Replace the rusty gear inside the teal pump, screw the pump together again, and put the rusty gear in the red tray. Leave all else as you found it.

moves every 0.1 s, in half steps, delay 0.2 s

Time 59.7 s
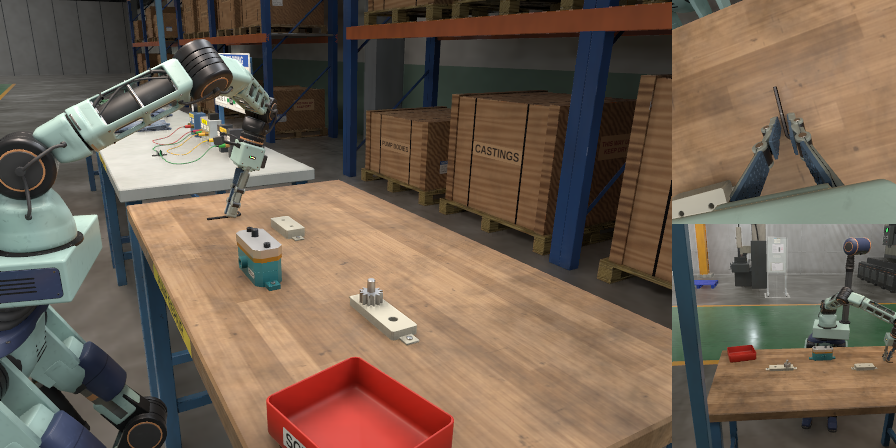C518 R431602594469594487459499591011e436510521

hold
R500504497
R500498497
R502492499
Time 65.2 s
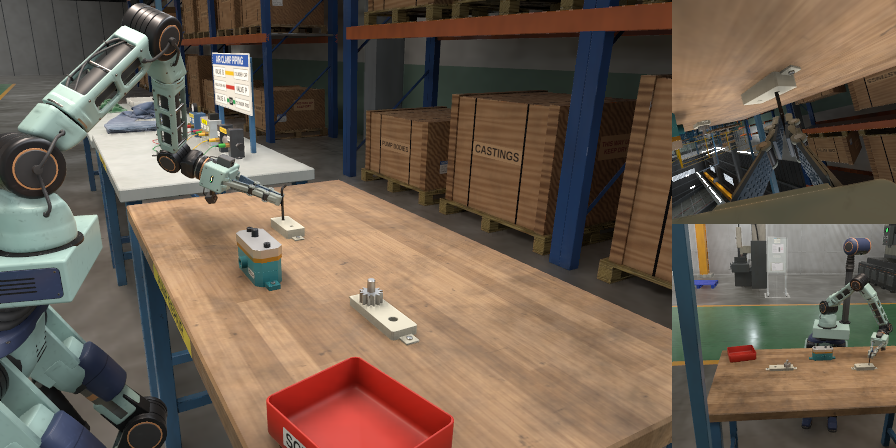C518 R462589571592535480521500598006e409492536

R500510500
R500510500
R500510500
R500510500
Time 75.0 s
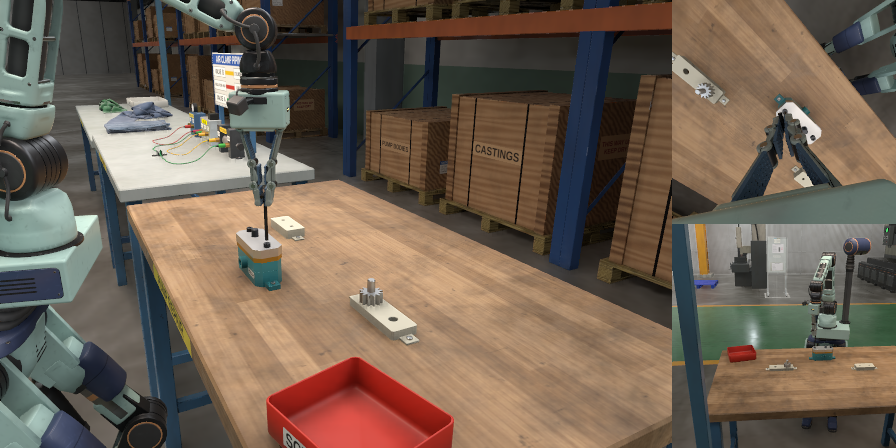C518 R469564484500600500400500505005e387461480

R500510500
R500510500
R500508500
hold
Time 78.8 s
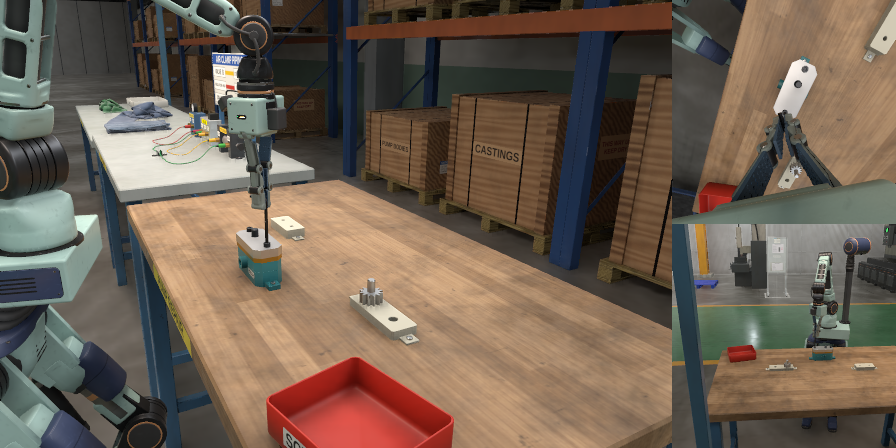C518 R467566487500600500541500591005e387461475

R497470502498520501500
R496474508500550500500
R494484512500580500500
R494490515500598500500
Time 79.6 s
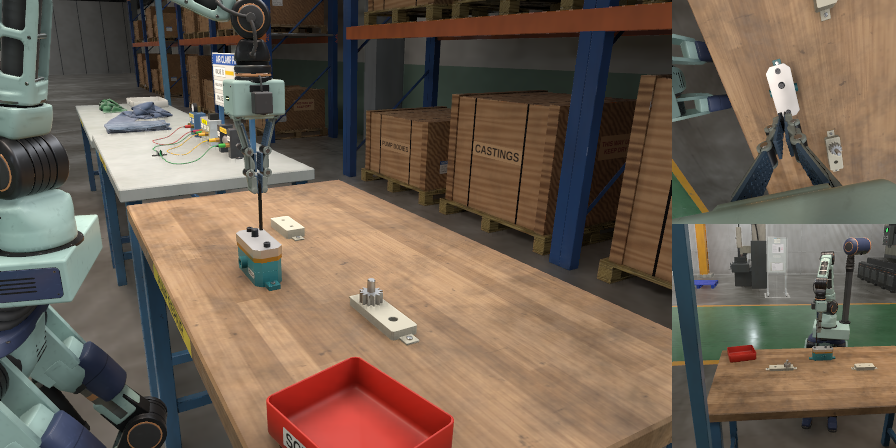C518 R465559490500600500593500537005e383460478

R492498513500610500500
R492500513500610500500
R492500513500610500500
R492500516500614500500
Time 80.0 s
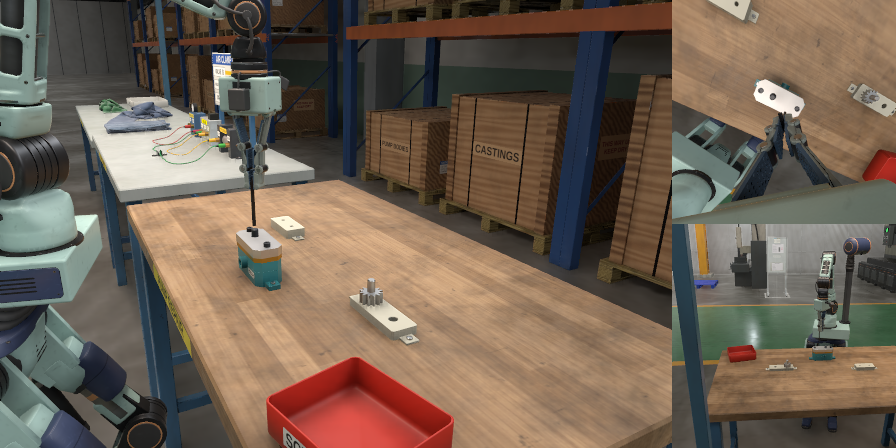C518 R463558493500600500590500455005e381459480

R492498516500614500500
R491500514500612500500
R492500513500610500500
R492500513500612500500
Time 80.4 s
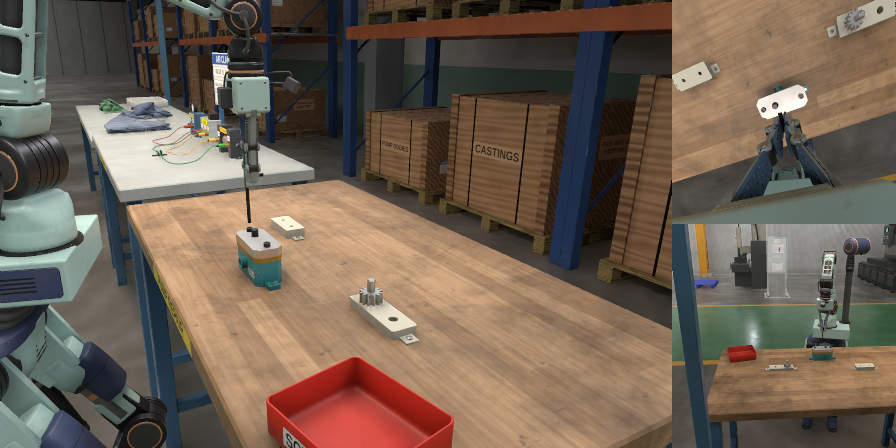C518 R461558497500600500527500404005e379459481

R494500515500612500500
R492502516500614500500
R492504516500610500500
R491506514500604500500
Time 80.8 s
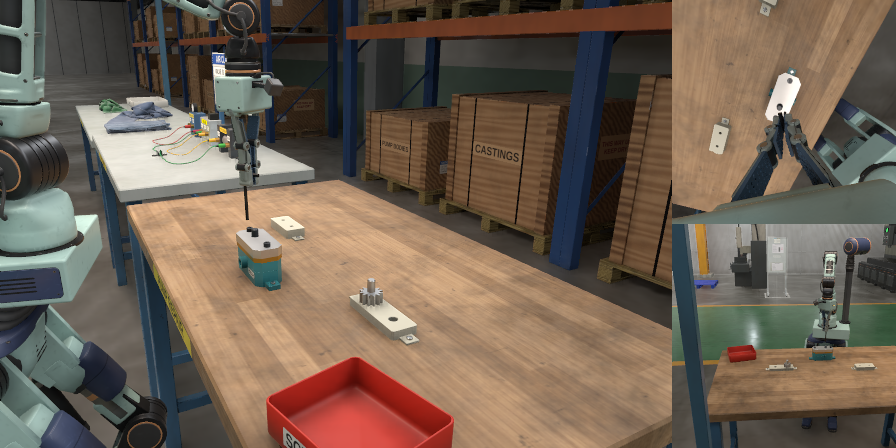C518 R459558500500600500446500416005e378459482

R491510514500596500500
R492512513500576500500
R496512511500556500500
R498508507500532500500
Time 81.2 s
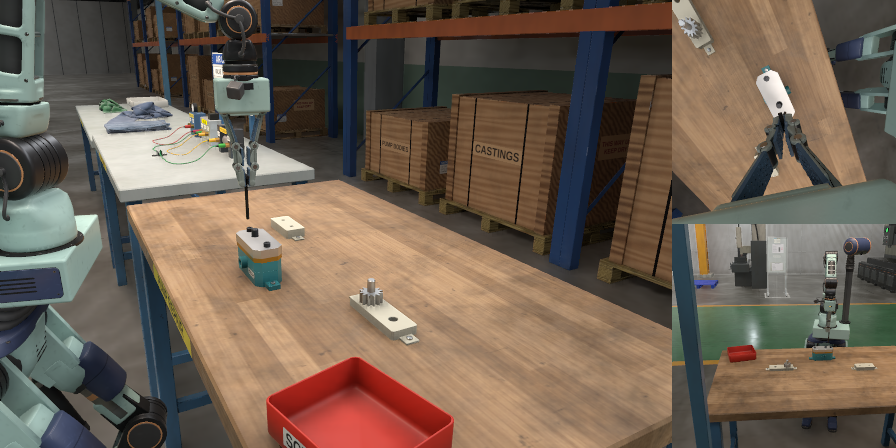C518 R457559503500600500403500478005e378459482

R498502501
hold
hold
hold
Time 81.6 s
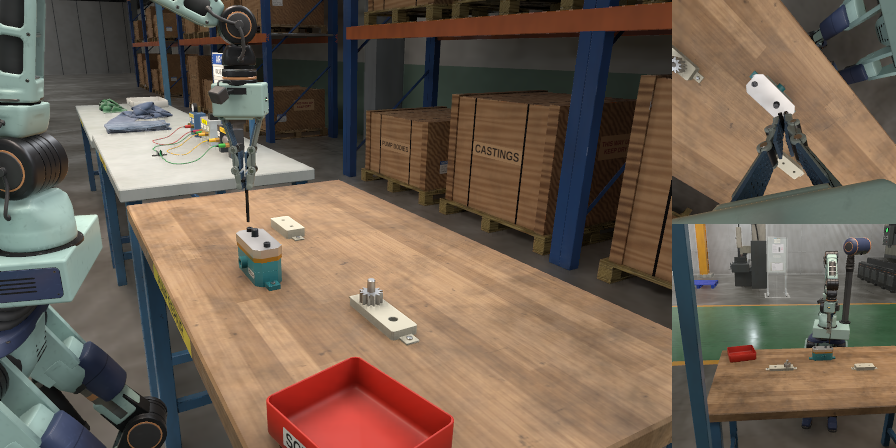C518 R457561504500600500400500505005e378459483

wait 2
R500502503
R502506506
R502508509
R502508509
R500508507
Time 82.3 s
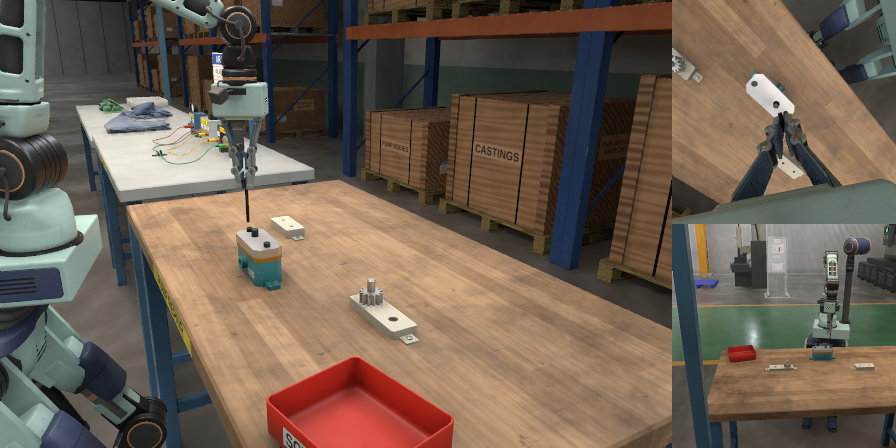C518 R457561505500600500400500504005e378459483

R500508507
R500508507
R500508503500502500500
R500508500
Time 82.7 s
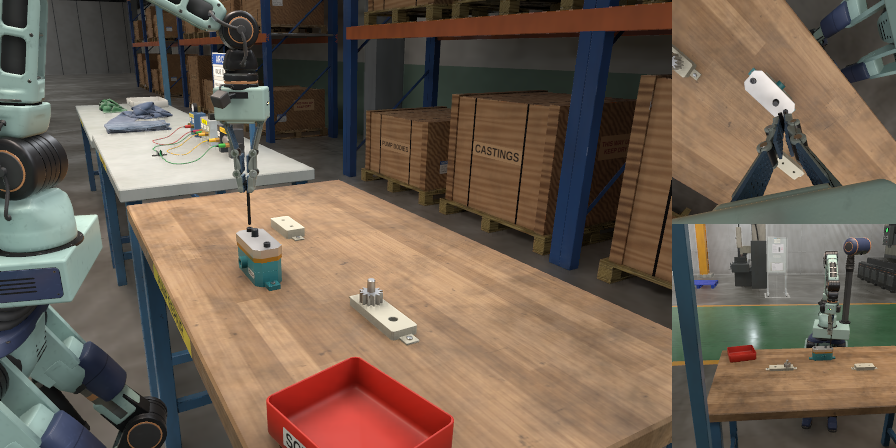C518 R457563506500600500400500504005e380459483

R500508500500500500500
R500510500
R500510500
R500506500
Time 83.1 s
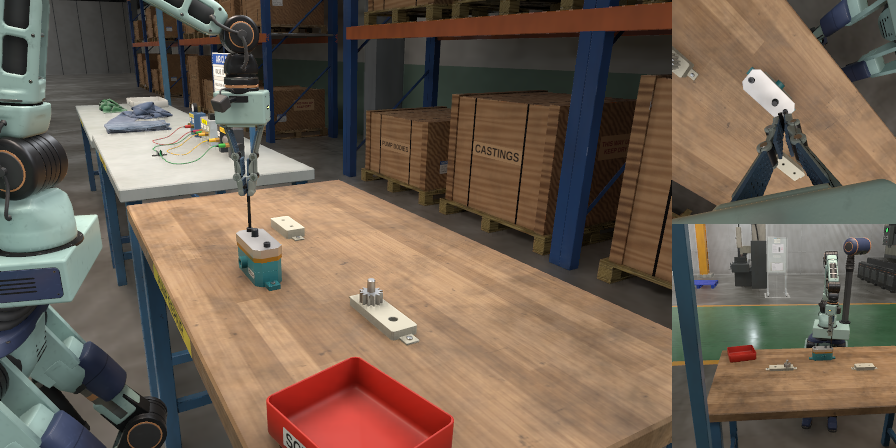C518 R457565507500600500400500505005e381459483

R500500500
hold
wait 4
R500500500500498500500
R500500500500494500500
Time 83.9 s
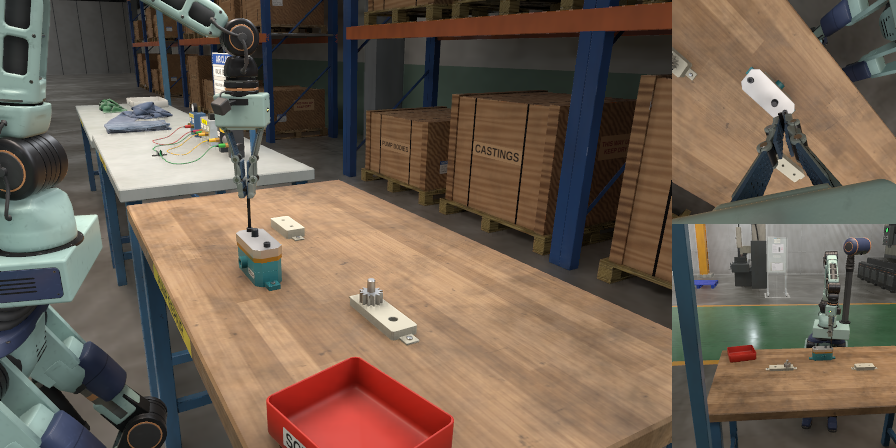C518 R457566507500600500400500505005e381459483

R503502500500488500500
R503502500500480500500
R503500500500470500500
R504500502500460500500
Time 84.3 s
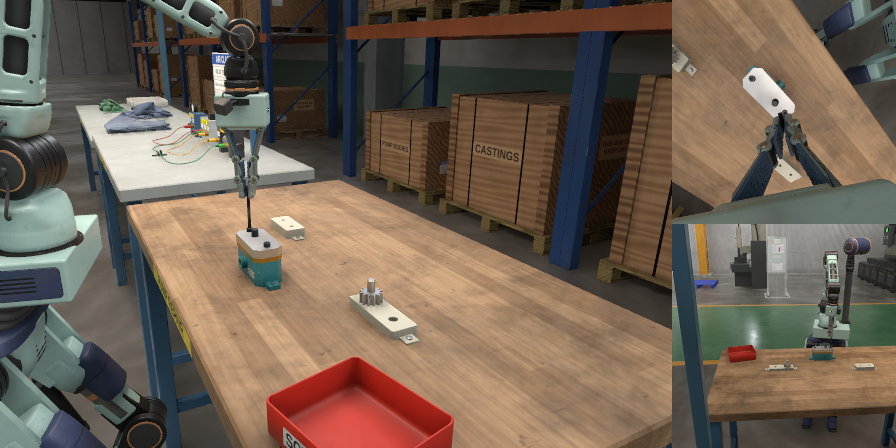C518 R457566507500600500400500498005e381459483

R504500502500446500500
R505500504500432500500
R505500504500416500500
R506500505502400499500
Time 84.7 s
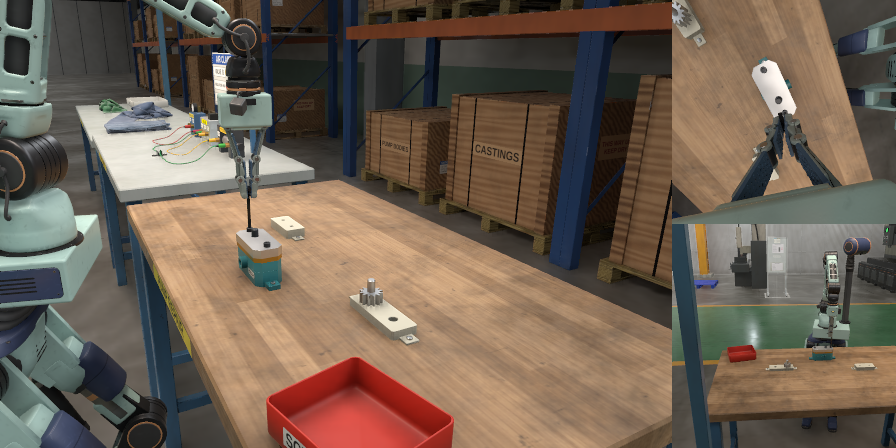C518 R458566507500600500407500465005e382460483

R505500506502396499500
R505500506502394499500
R503500508501392502500
R502500509500392500500
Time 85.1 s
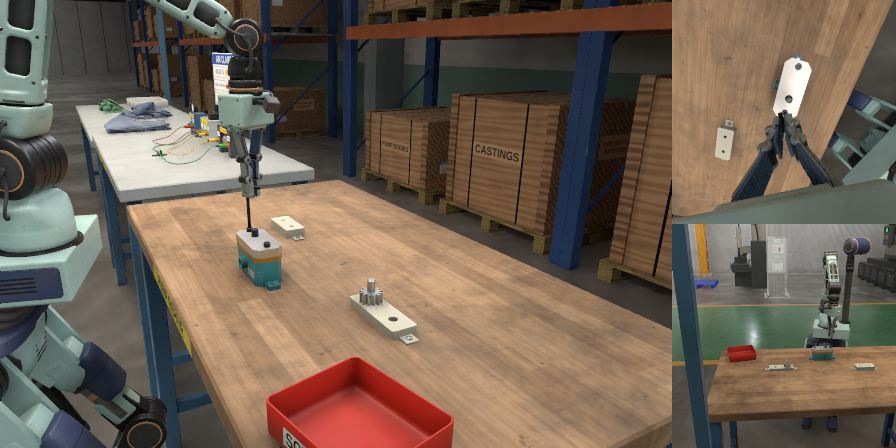C518 R459566508500600500455500411005e383460482

R499500508502394499500
R498500507502392499500
R498500507501394502500
R495500506501394502500
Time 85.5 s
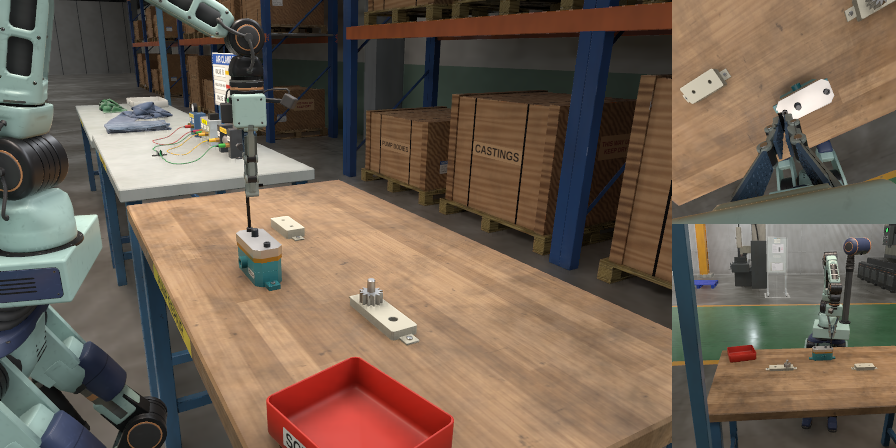C518 R459566510500600500534500406005e384460482

R494500505502394499500
R492500503502392499500
R492500503500392500500
R493500500501392502500
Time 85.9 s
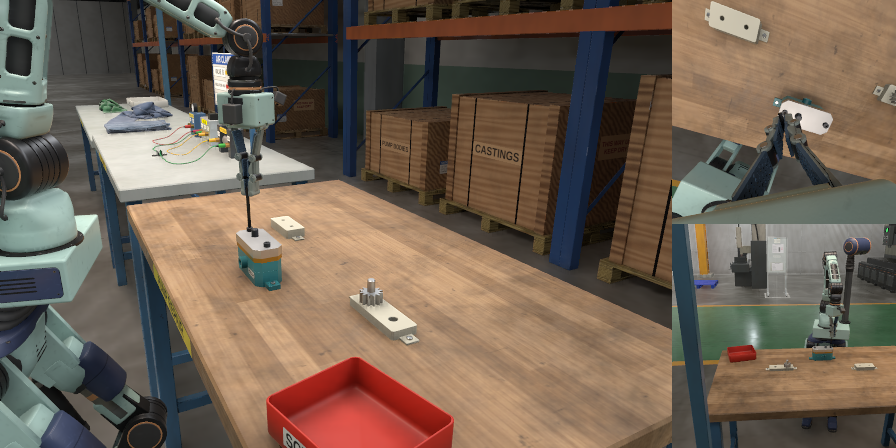C518 R458566511500600500591500459005e383460482

R492500499501394502500
R493500498500394500500
R492500496500390500500
R494500495500390500500
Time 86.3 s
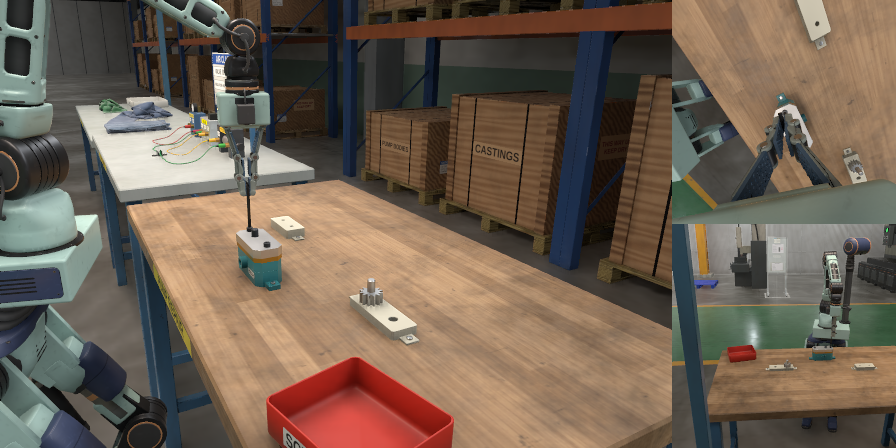C518 R456566511500600500593500538005e382460482

R495500494501394502500e498500491
R498500494501400502500e500500490
R499500496500438500500
R499502498500478500500
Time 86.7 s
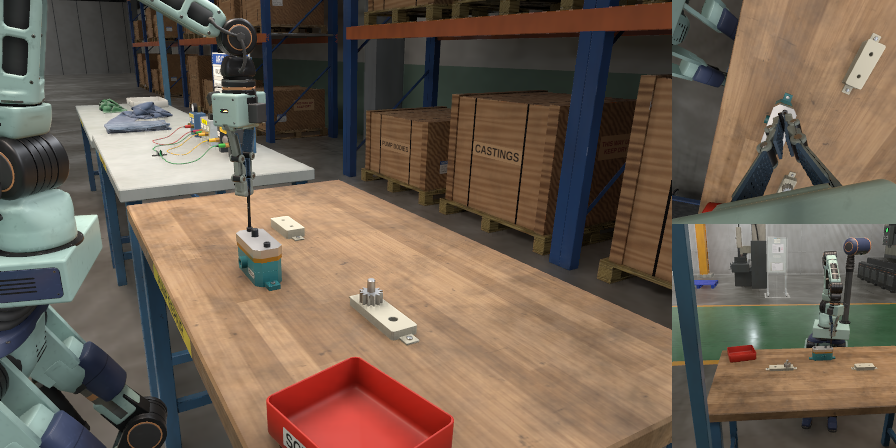C518 R455566510500600500536500593005e381459481

hold
hold
R500496500
R500488500
R501476502500502500500
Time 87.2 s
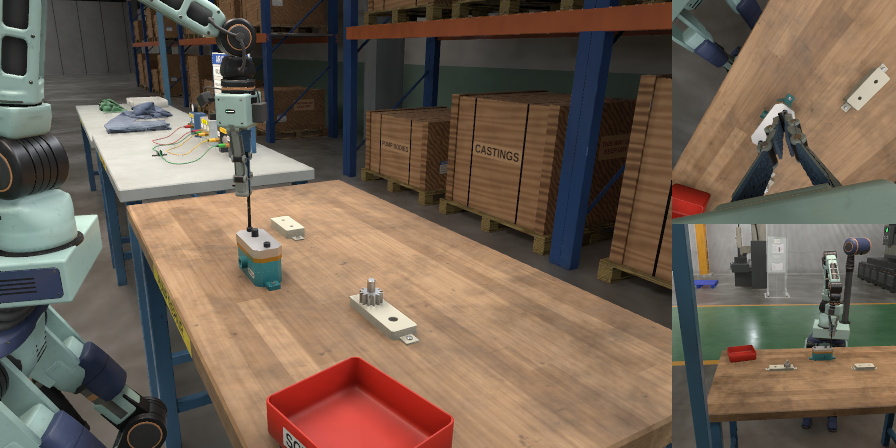C518 R455566509500600500518500598005e380459481

R503470508500508500500
R510472530500534500500
R521480554500564500500
R526488575498586501500
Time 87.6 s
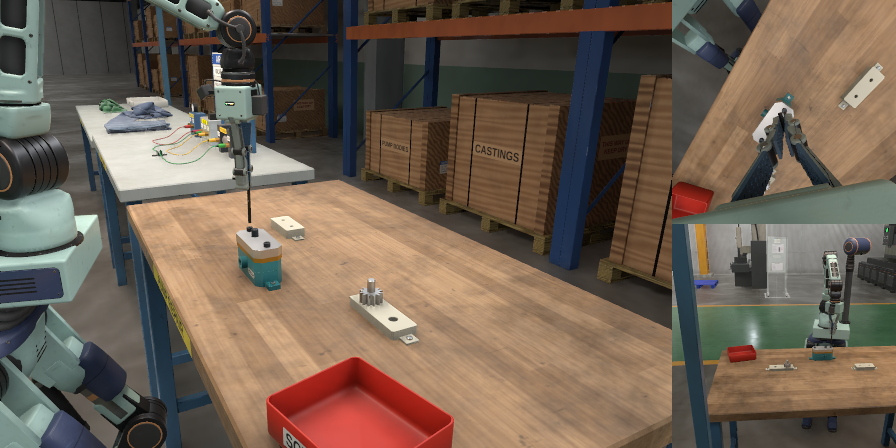C518 R455561510500600500521500598005e379459481

R527494582500596500500
R525502586499604498500
R522510586499606498500
R522514586502606499500
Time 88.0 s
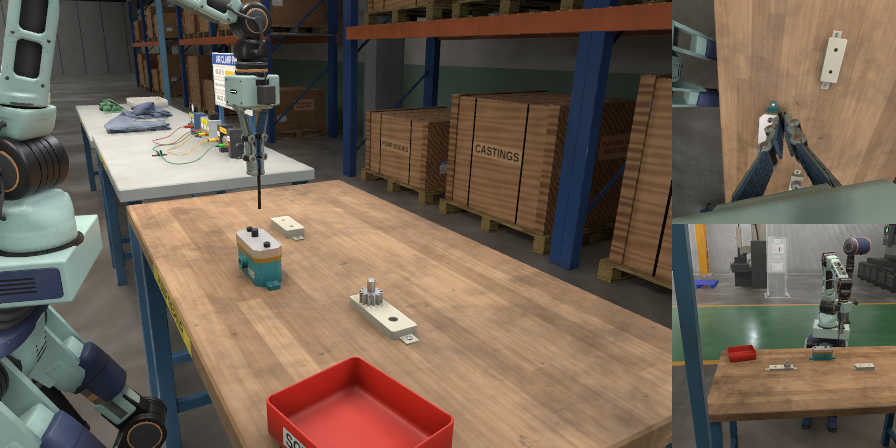C518 R460558525499600500572501569005e389461482

R521514584502604499500
R521516584500606497500
R521520584500604497500
R520526580500600497500
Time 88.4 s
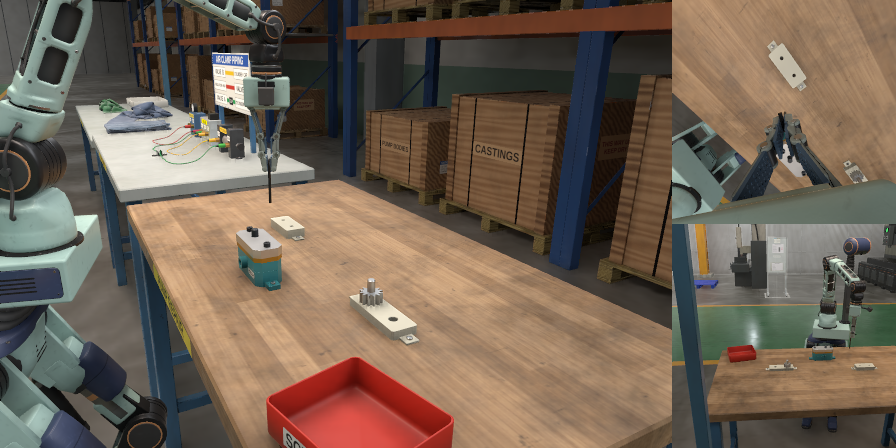C518 R465561544499600500600501497005e401466489

R520536577500596497500
R517548570502584499500
R514554559502570499500
R511548542502552499500
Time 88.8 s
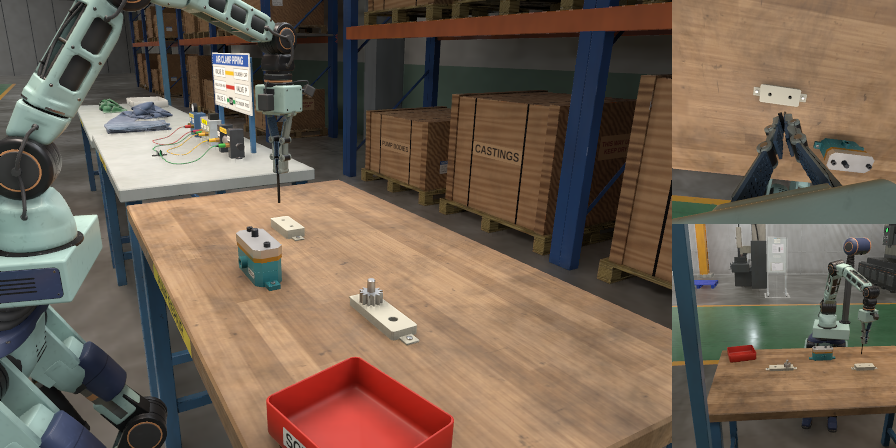C518 R469566561500600499571500430005e410473501

R509538528502536499500
R504520512502520499500
hold
R500498500
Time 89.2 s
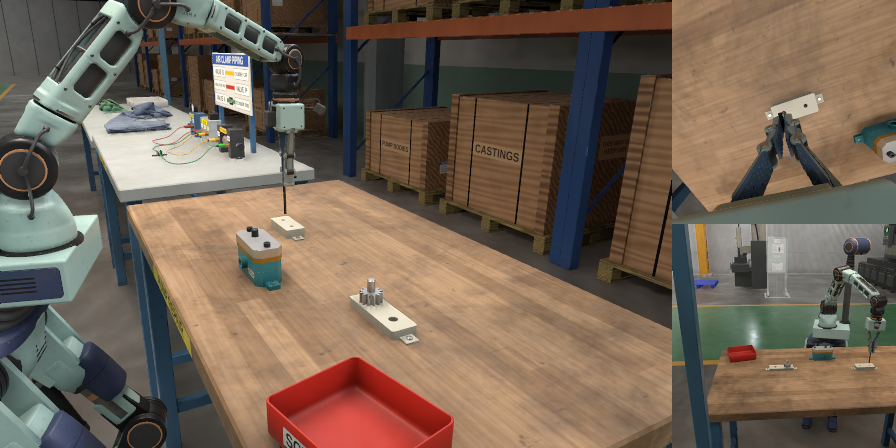C518 R471577571499600500537500407005e415479510

hold
hold
hold
hold
